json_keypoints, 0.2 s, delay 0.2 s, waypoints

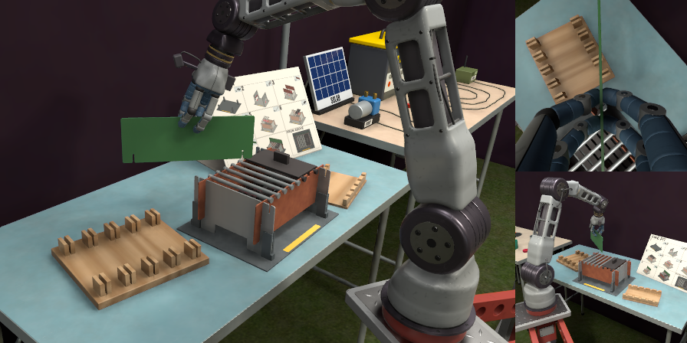R 639 -480 275, 38 -7 -92, -17 -99 0, 0, tips 18 -5 145, 18 7 146, -18 6 146, -18 -6 146. Base. Camera 972 585 681, -39 -82 -42, -91 41 6
{"arm": {"points": [593.9, -472.4, 385.5, 640.6, -470.6, 274.5, 637.2, -490.4, 274.5], "thumb": [18.1, -5.5, 145.2], "index": [18.4, 6.6, 145.9], "middle": [-18.4, 6.5, 145.6], "ring": [-18.4, -5.6, 145.8]}, "base": [0.0, 0.0, 0.000]}

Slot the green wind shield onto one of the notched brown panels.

{"arm": {"points": [506.7, -536.4, 376.6, 547.2, -513.7, 265.5, 553.1, -532.8, 265.5], "thumb": [18.1, 20.8, 127.2], "index": [18.4, -33.3, 115.6], "middle": [-18.4, -32.2, 115.7], "ring": [-18.4, 33.4, 115.6]}, "base": [0.2, -0.1, 0.000]}
